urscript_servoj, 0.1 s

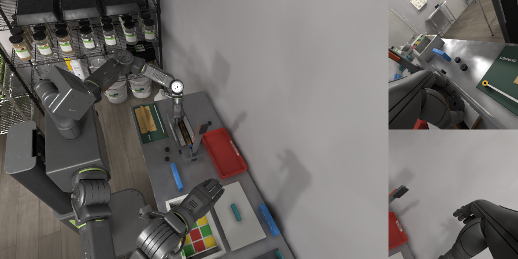R joints 143 97 -88 114 113 -74 0, 380 -371 1343, 44 24 -87, 76 41 50, 81, tips 13 -10 103, 18 89 104, 3 90 105, -11 90 102, -24 88 86. L joints 92 50 -113 86 132 -62 -88, 491 210 934, 0 2 -100, 27 96 2, 17, tips 11 -24 104, 20 -54 105, 6 -53 105, -8 -34 51, -18 -33 46. Torso joints 758. Base. Camera 232 -575 1978, 26 54 -80, 93 -35 7
servoj([2.5013, 1.6849, -1.5433, 1.9816, 1.9679, -1.2957, -0.0028]) # right
rq_move(0) # right
set_thumb([0.013, -0.010, 0.103]) # right
set_index([0.018, 0.089, 0.104]) # right
set_middle([0.003, 0.090, 0.105]) # right
set_ring([-0.011, 0.090, 0.102]) # right
set_little([-0.024, 0.088, 0.086]) # right
servoj([1.6142, 0.8802, -1.9747, 1.5054, 2.3045, -1.0834, -1.5304]) # left
rq_move(203) # left
set_thumb([0.011, -0.024, 0.104]) # left
set_index([0.020, -0.054, 0.105]) # left
set_middle([0.006, -0.053, 0.105]) # left
set_ring([-0.008, -0.034, 0.051]) # left
set_little([-0.018, -0.033, 0.046]) # left
set_torso([0.758])
set_base([0.000, 0.000, 0.0000])

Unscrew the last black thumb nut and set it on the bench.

servoj([2.4985, 1.6896, -1.5464, 1.9865, 1.9660, -1.2911, -0.0047]) # right
servoj([1.7310, 1.0224, -2.1322, 1.7675, 2.1084, -0.6359, -0.8896]) # left
rq_move(249) # left
set_thumb([0.015, -0.046, 0.096]) # left
set_index([0.018, -0.043, 0.101]) # left
set_middle([0.005, -0.042, 0.101]) # left
set_ring([-0.008, -0.034, 0.050]) # left
set_little([-0.017, -0.033, 0.045]) # left
set_torso([0.760])
set_base([0.000, 0.000, -0.0001])
